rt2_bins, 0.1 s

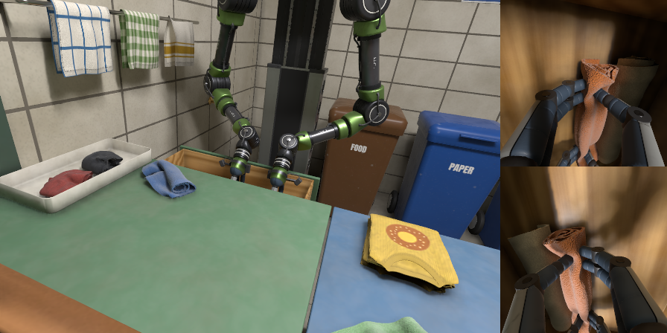R 290 -93 692, 19 0 -98, -98 0 -19, 10, tips 0 -24 144, 12 2 146, -12 4 146. L 291 68 692, 19 0 -98, 98 0 19, 10, tips 0 22 145, 12 -4 147, -12 -5 147. Base. Camera 1179 264 1273, -86 -29 -43, -36 93 8

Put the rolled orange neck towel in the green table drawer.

0 128 128 128 128 128 128 254 128 128 128 128 128 128 128 128 128 128 128 128 128 128 128 254 128 128 128 128 128 128 128 128 128 128 128 128
